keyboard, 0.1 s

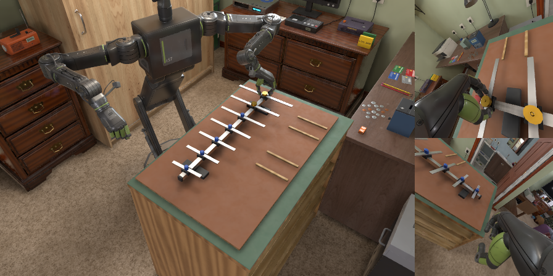R -368 913 954, 0 100 0, 76 0 -66, 15, tips 18 26 107, 17 68 107, 6 43 74, -10 40 66, -21 39 60. L 260 981 1322, 0 100 0, -100 0 -4, 32, tips 15 -24 124, 24 -70 126, 6 -71 125, -10 -40 66, -22 -39 60. Base. Camera 1926, -2 70 72, 100 3 0

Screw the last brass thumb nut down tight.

L> x2 thumb 0 -2 0 index 0 3 0 middle 0 2 0
